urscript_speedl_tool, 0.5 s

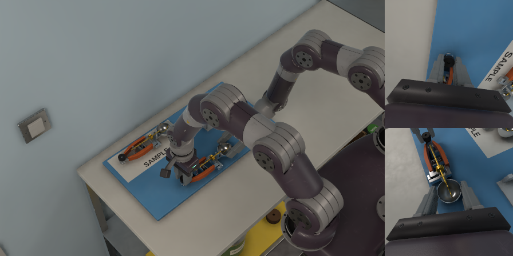R 69 1405 1049, -68 65 -34, -44 1 90, 51. L -69 1399 932, -1 100 0, -73 -1 69, 23. Base. Camera 1446, -2 78 63, 100 3 0

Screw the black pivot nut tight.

speedl(in_tool([0.000, 0.000, 0.000, 0.00, 0.00, 0.00]), a=5) # right
rq_move(132) # right
speedl(in_tool([0.000, 0.000, 0.000, -0.02, -0.02, 2.02]), a=5) # left
rq_move(207) # left
set_base([0.000, 0.000, 0.000])
